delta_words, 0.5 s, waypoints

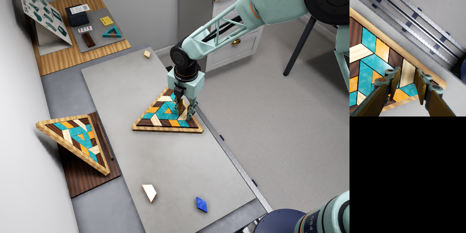R 33 864 640, 0 100 0, 84 0 -54, 37. Base. Camera 926, -1 81 58, 100 1 0

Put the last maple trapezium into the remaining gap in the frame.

R right 3 up 41 near 2 open 23
